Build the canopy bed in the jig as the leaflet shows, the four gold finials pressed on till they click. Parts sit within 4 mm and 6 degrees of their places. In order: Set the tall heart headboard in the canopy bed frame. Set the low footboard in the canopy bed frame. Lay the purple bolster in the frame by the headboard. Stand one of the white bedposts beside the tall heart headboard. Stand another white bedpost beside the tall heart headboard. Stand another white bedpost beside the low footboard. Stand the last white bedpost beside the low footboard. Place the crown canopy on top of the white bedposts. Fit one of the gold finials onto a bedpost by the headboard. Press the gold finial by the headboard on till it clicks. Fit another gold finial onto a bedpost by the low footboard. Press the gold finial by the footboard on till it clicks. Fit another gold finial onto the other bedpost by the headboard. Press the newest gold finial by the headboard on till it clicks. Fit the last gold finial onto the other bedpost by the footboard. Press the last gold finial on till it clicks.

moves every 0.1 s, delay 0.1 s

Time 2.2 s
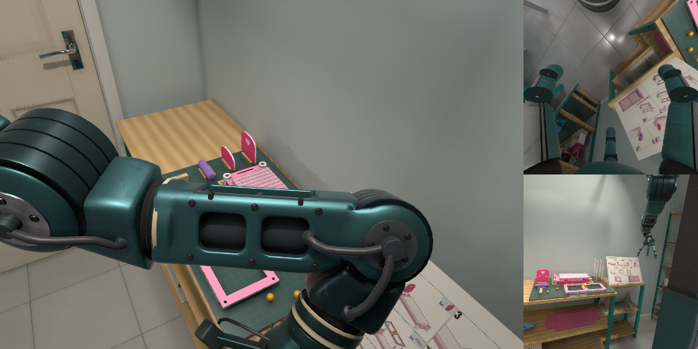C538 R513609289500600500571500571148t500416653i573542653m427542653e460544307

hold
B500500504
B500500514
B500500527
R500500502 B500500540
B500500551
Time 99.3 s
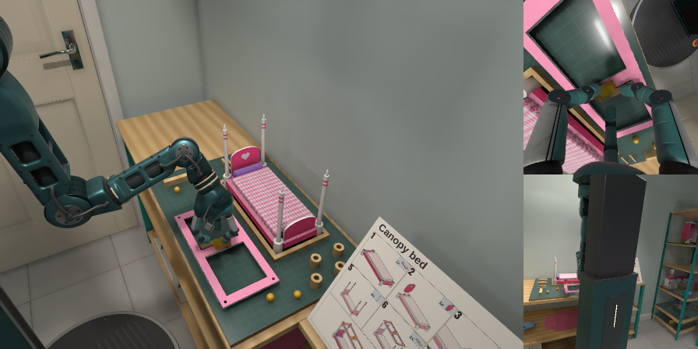C538 R476674411500600500414500550036t500474653i522513652m477513652e401631394

R499520498
R499519498
R500513500
R500507500
hold
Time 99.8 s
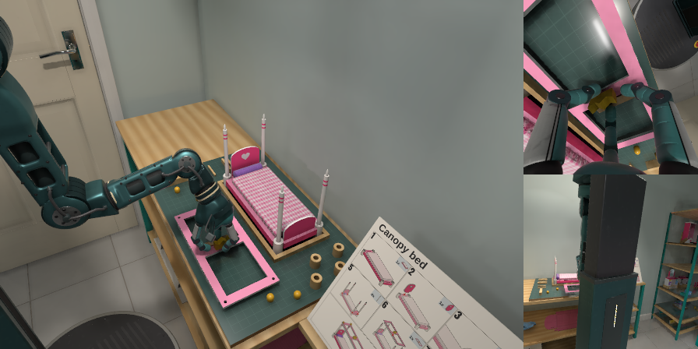C538 R475682411499600500413500549036t500474653i522513652m477513652e400632394

hold
R500500500
Rt500504500i499499501m502499501
Rt500509500i494496501m506496501
Rt500511499i490494500m510494500
Rt500506500i494496500m505497500
Rt500504500i495497500m506497500
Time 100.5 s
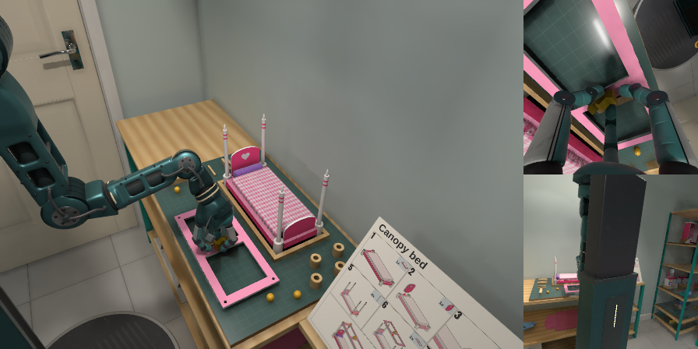C538 R475682411499600500413500549024t500481653i518510653m482511653e400632394

Rt500503499i497498498m503498498
Rt500508496i491495495m510494495
Rt500512494i486492492m515492491
Rt500510495i489494494m513493493
Rt500506497i494497497m509495495
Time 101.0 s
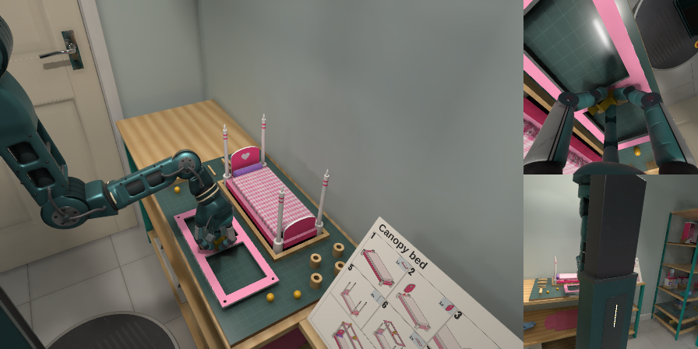C538 R475682411499600500413500549011t500486652i511506651m486508652e400632394

R500498500m508495496
R500491500
R500482501t500507497
R501471501500502498500
R502461501500503496500
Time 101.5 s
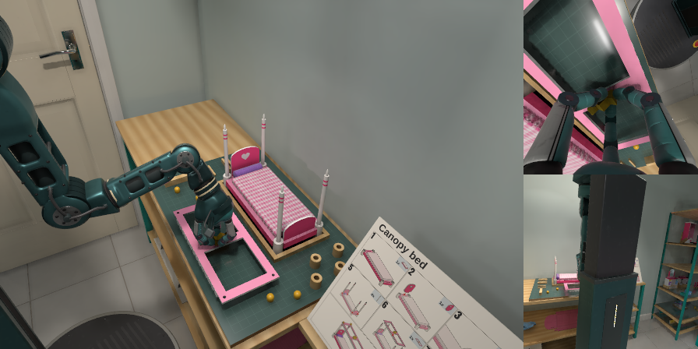C538 R475674411501600500414501551012t500486652i511506651m486508652e401632394

R504455502500505493500i494496497m509494495
R504452503500507492500t500508496i493496496m511493494
R504450504499508492500t500509496i491495496m512492494
R505450504499507491500t500510495i491495495m512492493
R505450504499507491500m512492493
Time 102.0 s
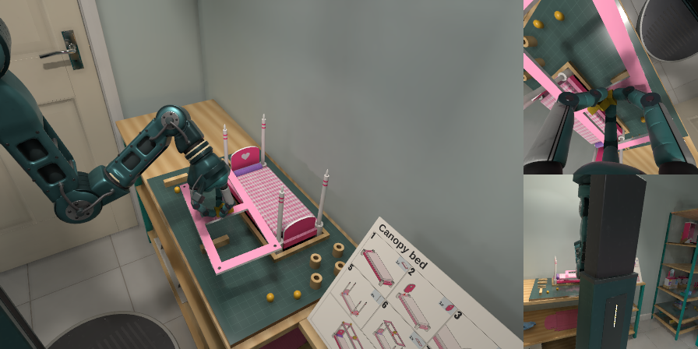C538 R478647413517599498422514560012t500486652i511506651m487508652e407630398

R506451505498507492500m511492493
R511457513498505495500
R518465523500501499500t500509496i492495496m511492494
R525476532501497504500t500507497i494496497m509493495
R529486537501494508500t500506497i496497498m507494496
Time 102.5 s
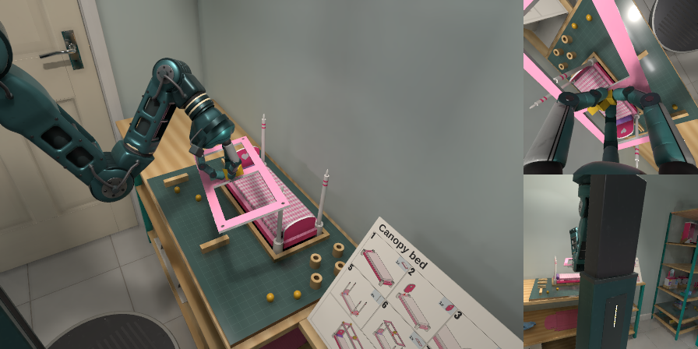C538 R486626422522597496426519564012t500486652i511506651m487508652e424623411

R529491538501493509500m507494496
R527491537501494508500t500507497i495497497m508494496
R525492535501494507500t500508496i493496496m509493495
R523493532501494506500t500509496i492495496m510492494
R521494528502495506500m510492494
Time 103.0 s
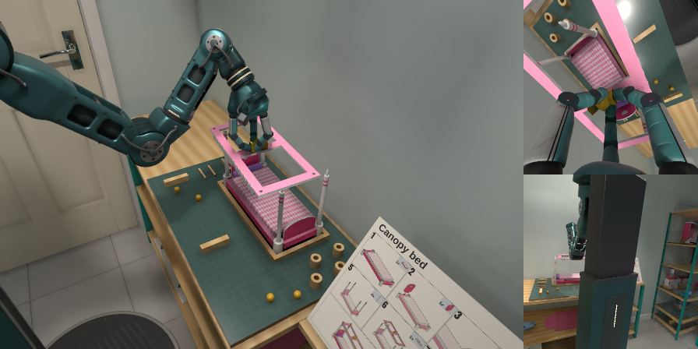C538 R500621442507600499417507555012t500486652i511506651m486508652e440608424

R518496525502496505500m510492494
R515500519501496504500m510492494
R511504515500497502500m510492494
R506507508500499501500t500508496i493496496m510492494
R501509503t500506497i495497497m508493495
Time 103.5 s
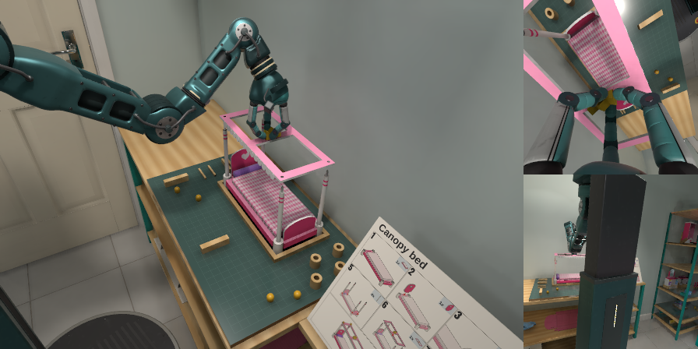C538 R507622451499600499414500550012t500486652i511506651m486508652e446600429

R500506500i497498498m506494496
Rt500505498m506494497
Rm506494496
Rt500506497i495497498m507493496
Rm507493496
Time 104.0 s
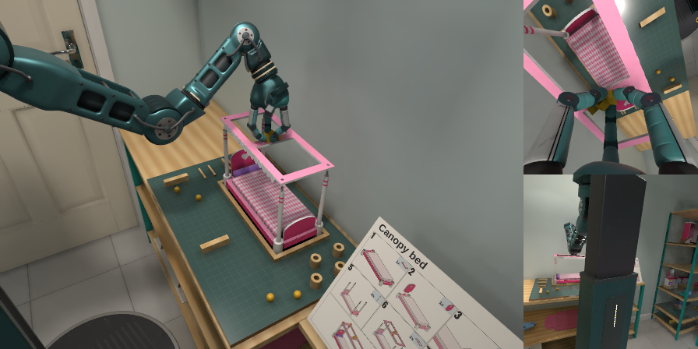C538 R507624452500600500414500551012t500485652i511507651m486508652e446600428

Ri496497498m507493496
Rm507493496
R499501499501499498500m507493496
R498501498501499497500m507493496
R498503498m507493496
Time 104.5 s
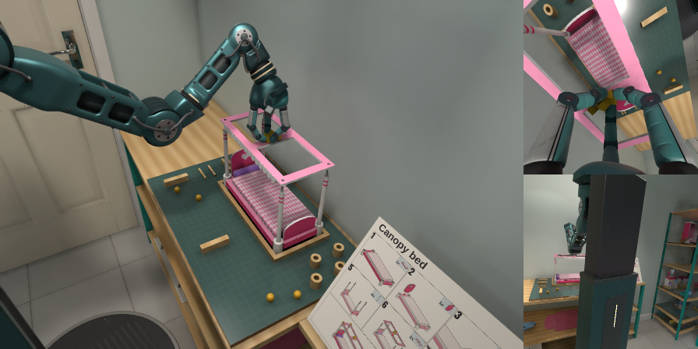C538 R507624451502600501413502550012t500486652i511506651m486508652e445602427

R500505500m507493496
R500507500m507493496
R500506500m507493496
R500506500m507493496
R500507500m507493496
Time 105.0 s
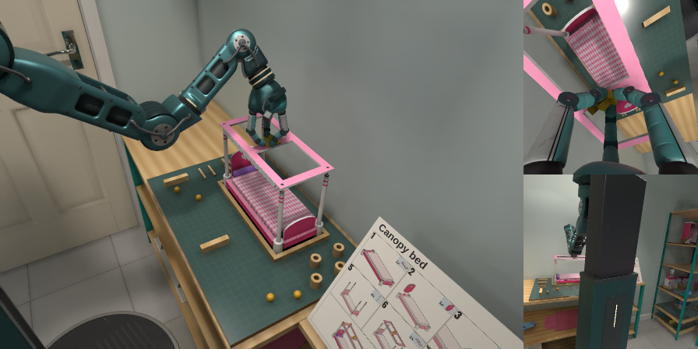C538 R507627451502600501413502550012t500486652i511506651m486508652e444604427

R500507500m507493496
R500507500m507493496
R500506500m507493496
R500504500m507493496
R500502500m507493496
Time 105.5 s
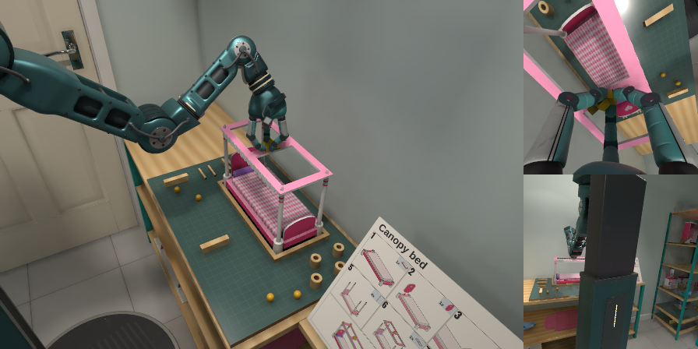C538 R507631451502600501413502550012t500486652i511506651m486508652e443605426

Rm507493496
Rm507493496
Rm507492496
Rt499507497i495497497m507492495
Rt499508497i494496497m509491495
Rt500506497i495497497m507493496
Rt500502499i498499499m502498499
Rt500499500i501500500m499500500
Rt500499500i501501500m499501500
Rt500498500i502501500m498501500
Rt500497500i503502500m498501500
Rt500494500i506503501m495503500
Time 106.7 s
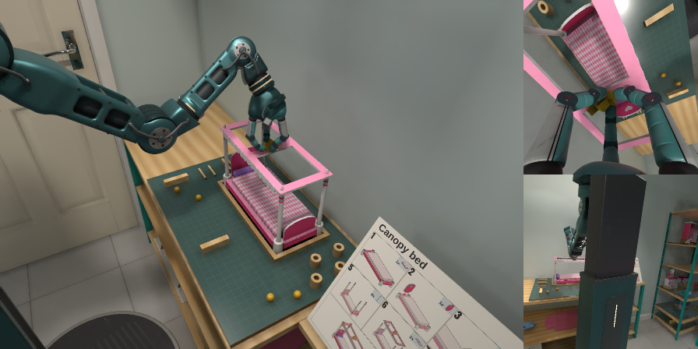C538 R507631451502600501413502550016t500483652i512507651m484509652e443605426

R500500500t500492500i508505501m494504500
Ri507504501
hold
R500498500
R500489500
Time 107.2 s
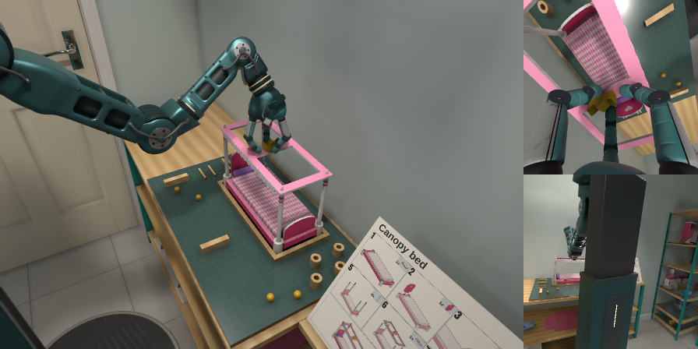C538 R507631451502600501413502550033t500475652i521512652m478513652e443605426

R500477500500500499500
R500464500500499496500
R496458501501498493500i501500500
R482469505501491493500
R467487509500483496500
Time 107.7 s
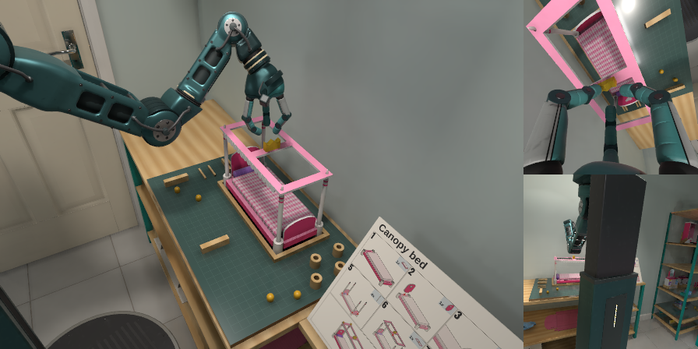C538 R504614452511599502411509544034t500475652i522512652m478513652e443603429

R459509511499479499500
R457524513499477501500
R457531513499476503500
R458532513499477503500
R458532512499477503500
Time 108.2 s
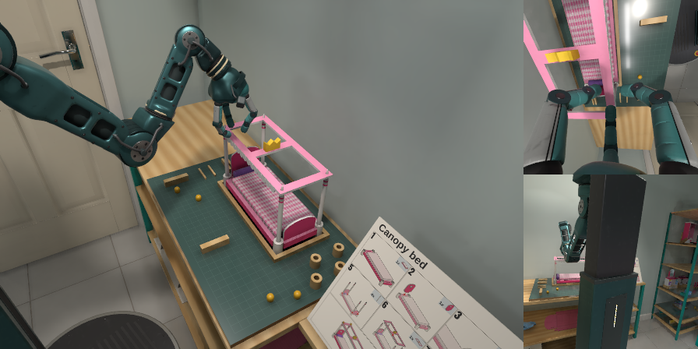C538 R481625459509600505400508503034t500475652i522513652m478513652e426617424

R457532512499477503500
R457532513498477502500
R457532513498477502500
R457531512498477502500
R458532512498477502500
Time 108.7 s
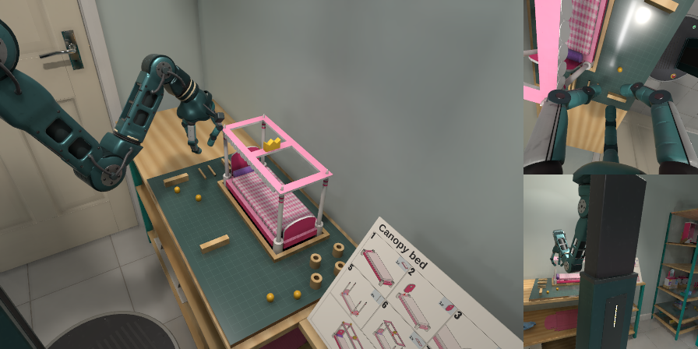C538 R457643466503600503409504459034t500475652i522513652m478513652e409627414

R460533512498478502500
R463535511499480502500
R470537509499484501500
R479538506499489501500
R488537503500494501500
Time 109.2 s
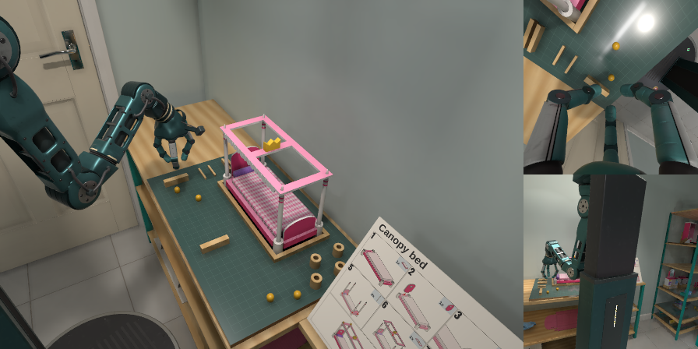C538 R438663471500600500427500431034t500475652i522513652m478513652e399631405

R495534501501497500500
R499529501501499500500
R500524500
R500519500
R500514500
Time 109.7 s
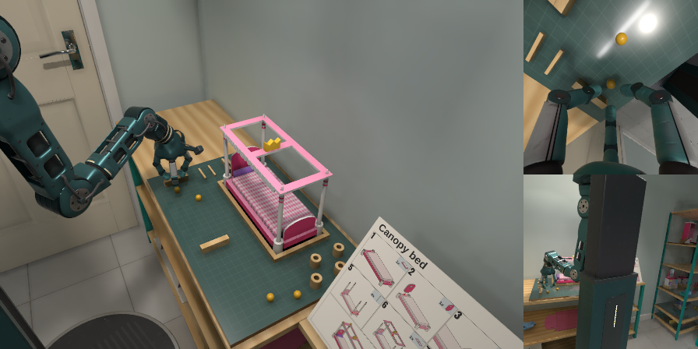C538 R437678472500600500429500429034t500475652i522513652m478513652e396631400

R500508499
hold
hold
hold
R501507500
R502515500499500500500
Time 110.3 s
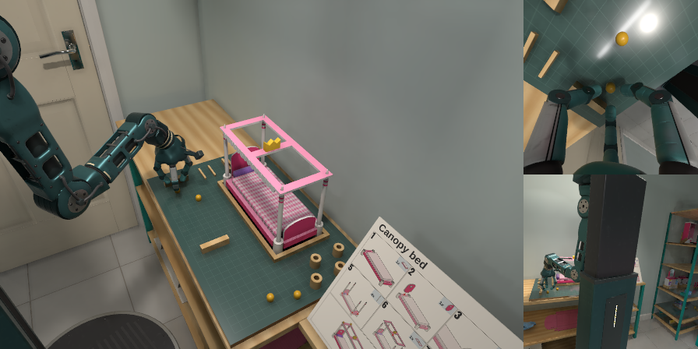C538 R437680471500600501429500429034t500475652i522513652m478513652e396631400

R502516499
R501512500
R500507499
R500502500
hold
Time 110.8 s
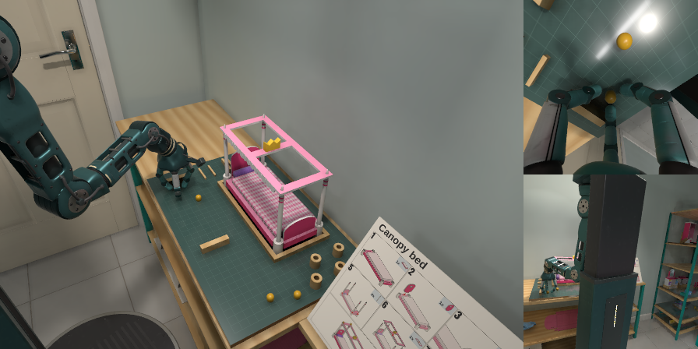C538 R438687471500600499429500429034t500475652i522513652m478513652e396631400

hold
Rt500505500i496498500m504498500
Rt500510500i491495500m509495500
Rt500511500i490494500m510494500
Rt500505498i493496497m507496497
Rt500501500i499500500m501499500
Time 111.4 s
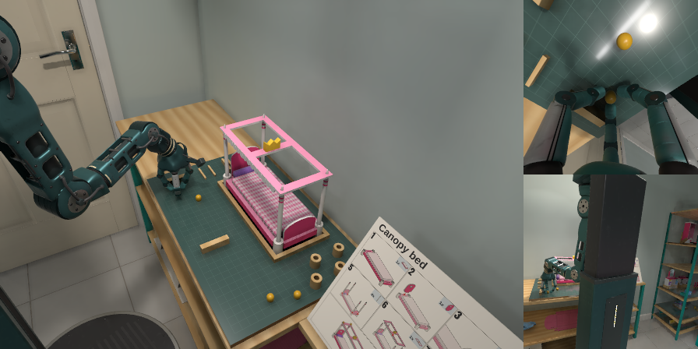C538 R438687471500600500429500429019t500483652i516509652m484509653e396631400

Rt500504498i495497497m505497497
Rt500511496i487492494m513492494
Rt500519490i477487485m524486485
Rt500520489i475485483m526485483
Rt500518490i477487485m523487485
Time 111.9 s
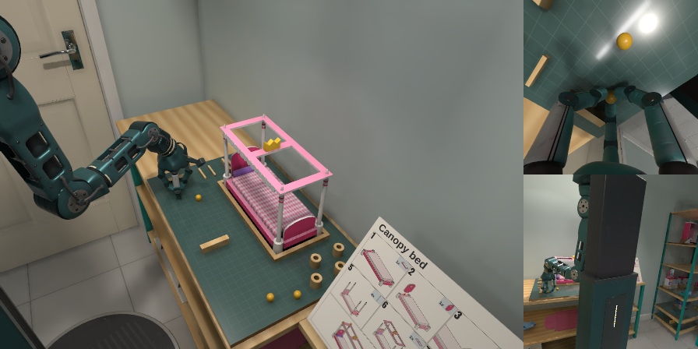C538 R438687471500600500429500429012t500486651i512507651m488507651e396631400

R500495500t500517491i479488486m521488486
R500486500t500516491i481489488m519489487
R505476503500501500500t500515492i482490489m518489488
R512468507500503500500t500514493i483490490m517490489
R519463512500504500500i484490490
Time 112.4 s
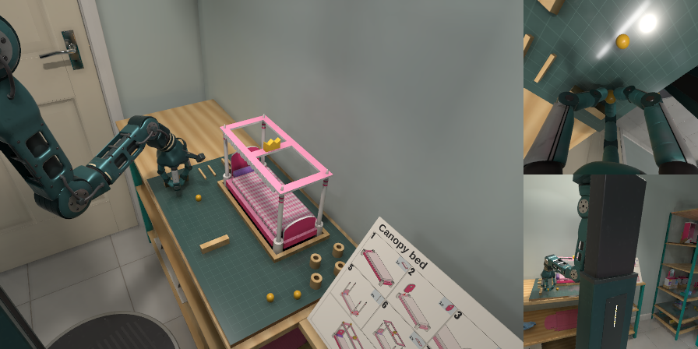C538 R439681472500600500429500430011t500486651i512507651m488507651e397631401

R524459515500505500500m516490490
R526457516500506500500i484490490
R525457516499506500500t500513493i485491490m515491490
R525457515499506500500
R526457515500506500500
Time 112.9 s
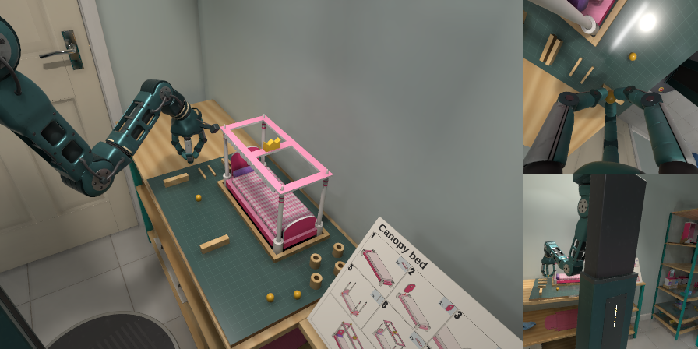C538 R452656480500600500421500438011t500486652i512507651m488507651e409625419

R526457515500506500500
R527458515500506500500t500514493i484490491m516490490
R532462515500506500500
R539470513500505500500
R544477511500505500500
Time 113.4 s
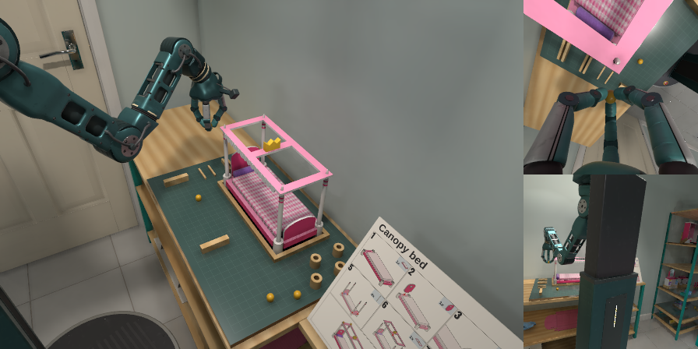C538 R466636488500600500415500447011t500486652i512507651m488507651e421615433

R546483509500505499500
R545486507500504499500
R541487506501503499500i485490491m515490491
R537489506501503499500
R533491506501503499500
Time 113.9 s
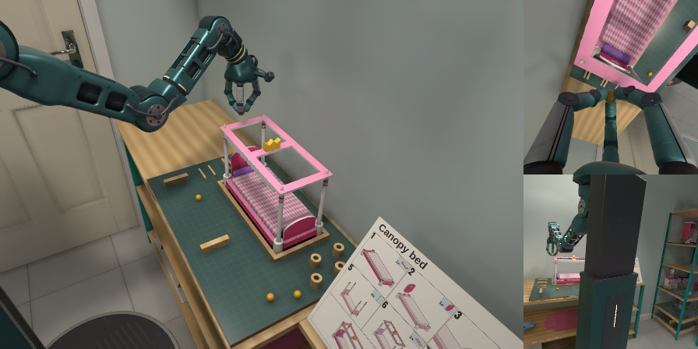C538 R491626492500600500411499454011t500486652i512507651m488507651e436599441

R527494505t500513493i485490491m515490491
R522498504500502499500i486490491m515490491
R515504502i486490491m515490491
R506509501i486490491m515490491
R501509500501500500500i486490491m515490491
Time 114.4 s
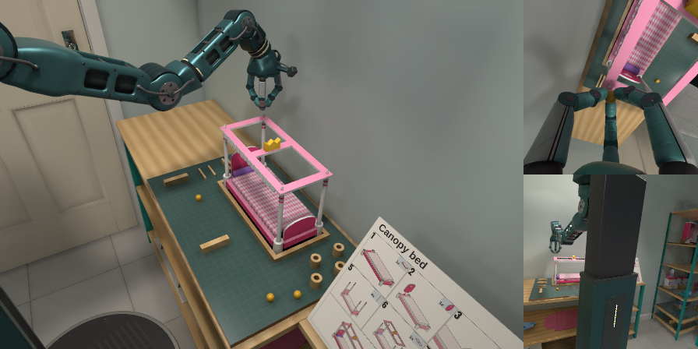C538 R505624495500600499409500458012t500486652i512507651m488507651e445588443

Ri486490491m515490491
Ri486490491m515490491
Ri486490491m515490491
Ri486490491m514490491
Ri486490491m514490491
Ri486490491m514490491
R500501501i486490491m515490491
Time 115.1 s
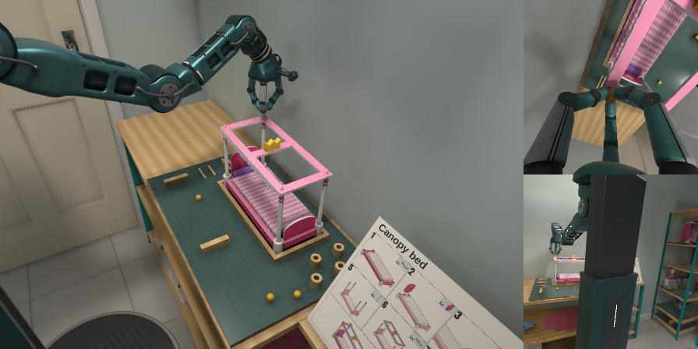C538 R505626495500600500409500458012t500486652i512507651m488507651e444589443

R500504501i486490491m515490491
R500506500i486490491m514490491
R500506500499500500500i486490491m514490491
R500506500i486490491m514490491
R500506500i486490491m514490491
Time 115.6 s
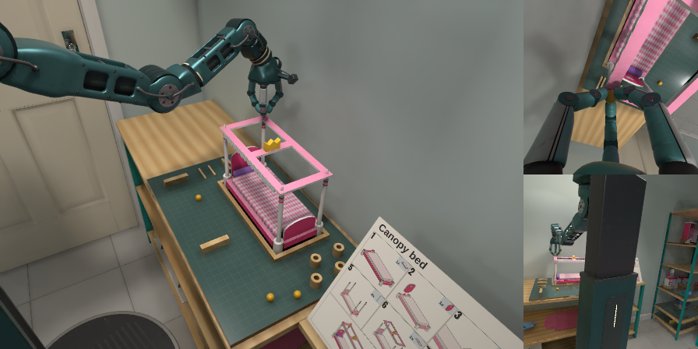C538 R505629495500600499409500458012t500486652i512507651m488507651e444589443

R500508500i486490491m514490491
R500510500i486490491m514490491
R500510500i486490491m514490491
R499513499i486489491m514489491
R499515499t500514493i485489491m515489491
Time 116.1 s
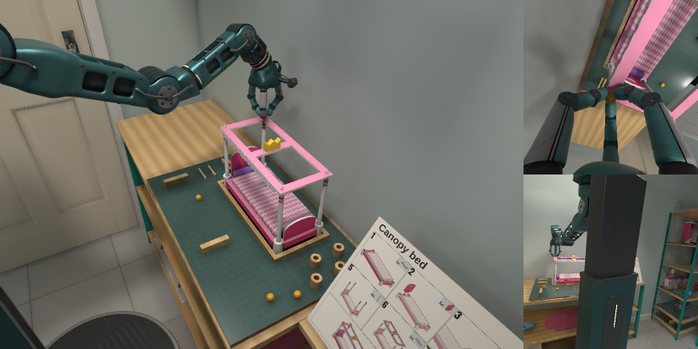C538 R505632495501600500409501458011t500485652i512507651m488507651e444590442

R499515500t500515492i485489490m515489490
R499516500t500516492i482489489m518489489
Rt500517491i481489488m519489488
R499513499m519489488
R499507499t500518491i481489488
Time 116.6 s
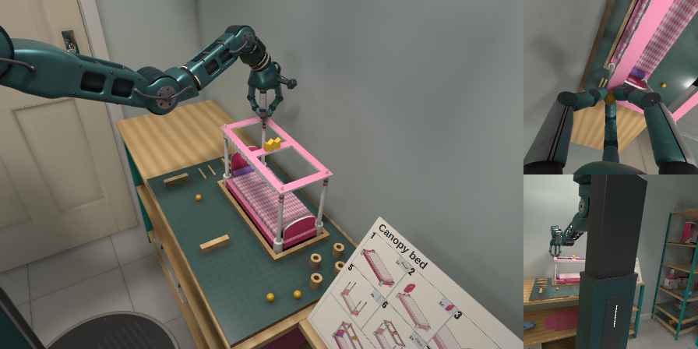C538 R505632495501600501409501458010t500485652i511506650m489506650e444590442

R500501499
R500496500
R500494500
hold
hold
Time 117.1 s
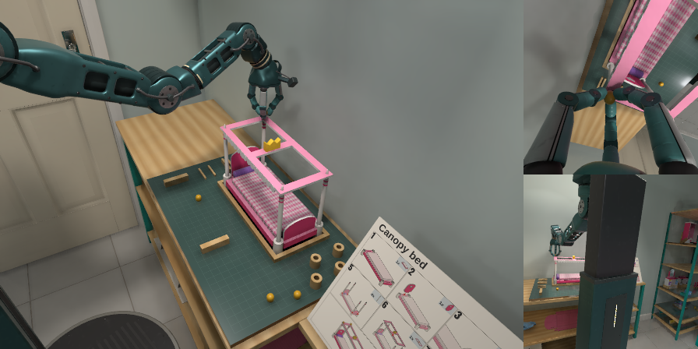C538 R505631495500600499409500458011t500485652i511506650m489506650e444590442

Rt500517491i482490489m518490489
R500500500
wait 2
Rt500508496i491495495m509495495
Rt500501500i499500500m501500500
Rt500499500i501500500m499500500
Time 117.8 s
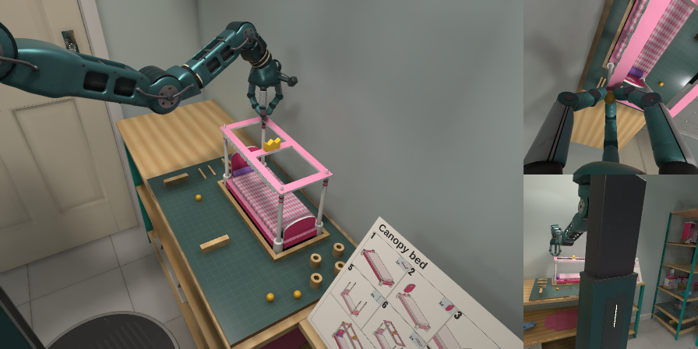C538 R505630495500600499409500458012t500484652i512507651m489507651e444589442

Rt500499500i501501500m499501500
Rt500498499i501501499m499501499
Rt500498499i502501499m498501499
Rt500496500i503502500m497502500
Rt500497500
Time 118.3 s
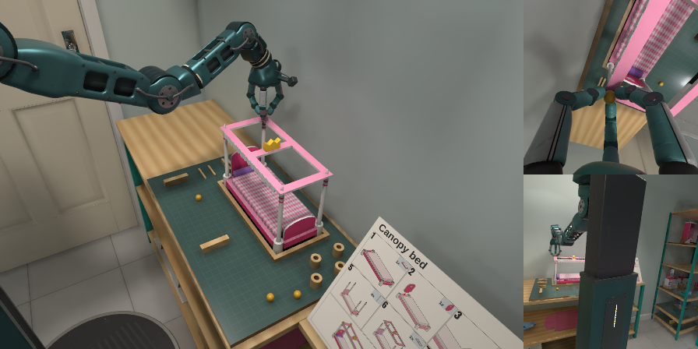C538 R505630495500600499409500458017t500481652i514508650m486508650e444589442

Ri503502501m497502501
Rt500499500i503502501m497502501
R500499500
R501496499501500500500i502501501m498501501
R501496499
hold
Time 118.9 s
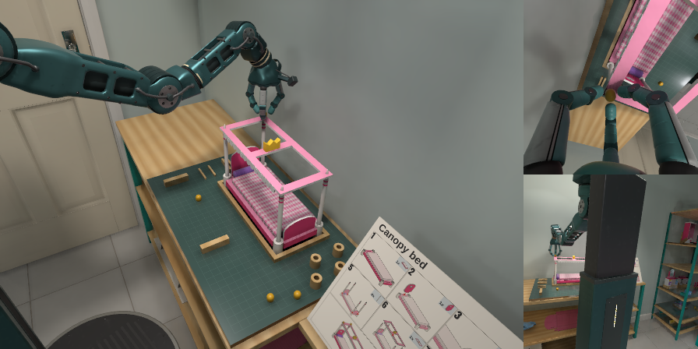C538 R505629495500600500409500458026t500478652i518511652m482511652e444589442

hold
Rt500502500i498499500m502499500
Rt500504500i496498500m503498500
Rt500504500
R500499500t500504500i496498500m504498500
Rt500504500i496498500m504498500
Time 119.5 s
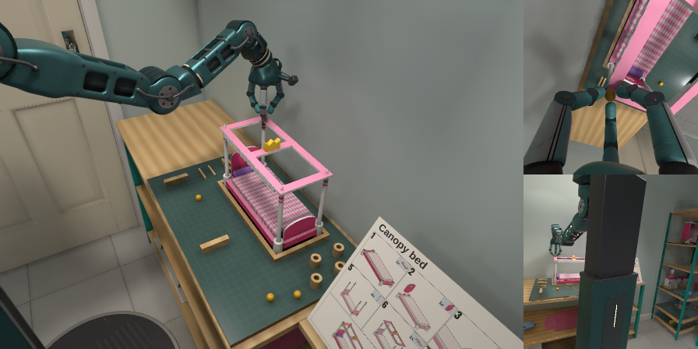C538 R505629495500600500409500458020t500482652i516509652m484509652e444589442

Rt500504500
Rt500503499i496498498m503498498
Rt500505498i493496497m507496497
hold
Rt500504498
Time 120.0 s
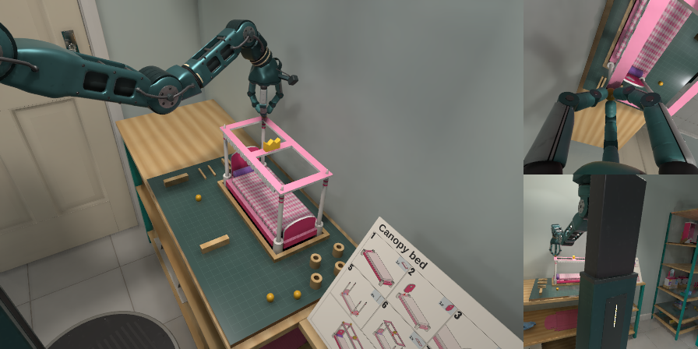C538 R505629495500600500409500458009t500487652i511506651m489506651e444589442

R500502500m503498499
R500504500t500504499
R500507500t500503499
R500510500
R499513499
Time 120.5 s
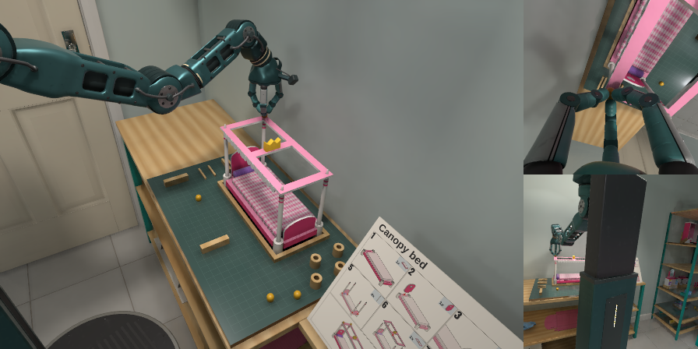C538 R505629495501600501409501458006t500488651i509505651m490506651e444589442

R499514499
R500514500i498498499
Ri498498499m502498499
Ri496498499m504498499
R499510499
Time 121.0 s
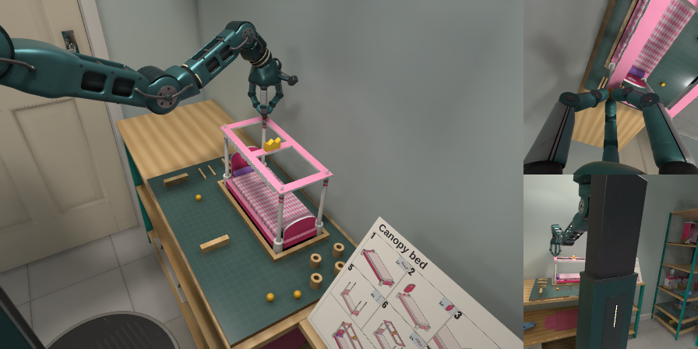C538 R506629495501600502409502457006t500488651i509505650m490506650e444589442

R499506499
R499503500i496498498
R499500500
Rm504498498
hold
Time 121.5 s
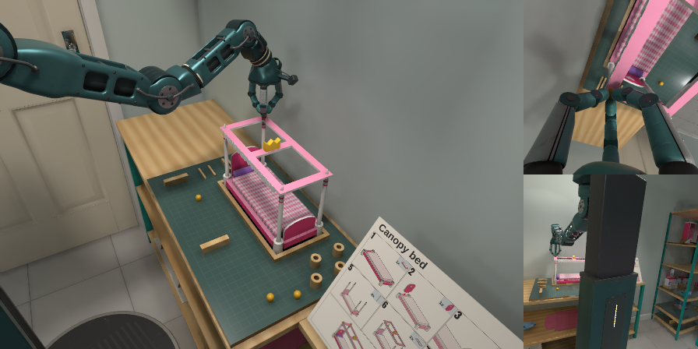C538 R505629495500600500409500458006t500488651i509505651m490506651e444589442

hold
Rt500501499i498499499m502499498
Rt500499500i499500500m500500501
Ri501501500m499501500
Rt500498500i502501500m498501500
Rt500498500i502501500m497502500
Rt500497500i503502500m497502500
R501500500t500493501i507504501m492505501
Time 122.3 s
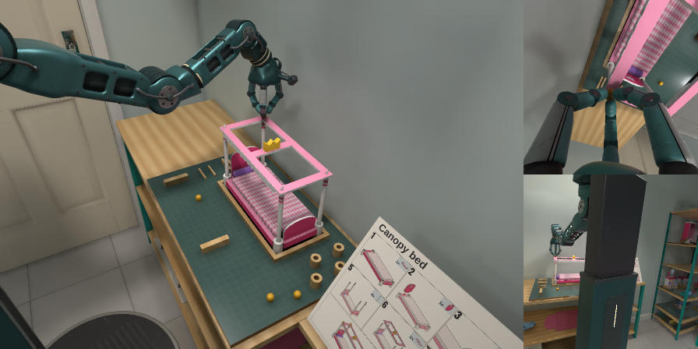C538 R505629495500600500409500458010t500486651i511506651m489507651e444589442

Ri507504501m491505502
Rt500495501m491505502
Ri504502501m497502501
R500501500
R500504500t500499500
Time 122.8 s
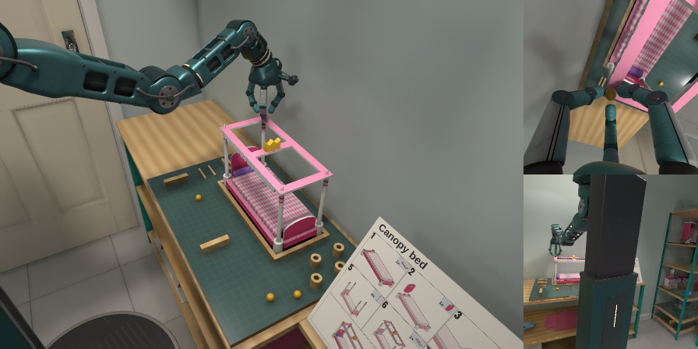C538 R505629495500600500409500458027t500479652i519511652m480512653e444589442

R499505500
R500503500
hold
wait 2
Rt500504500i496498500m504497500
hold
